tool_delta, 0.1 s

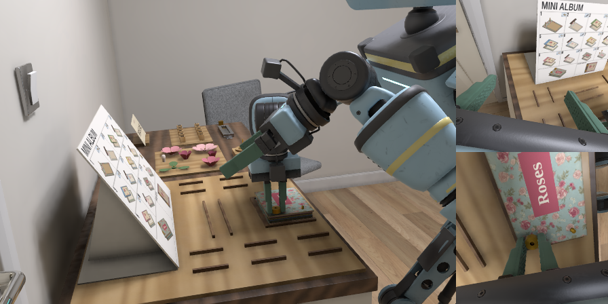R 80 436 974, 0 100 0, 99 0 11, 20. L 3 225 706, -79 58 22, 28 1 96, 110. Base. Camera 482, -2 29 96, 100 7 0

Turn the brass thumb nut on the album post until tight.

R500500500500500500480 L500500500 B500500500
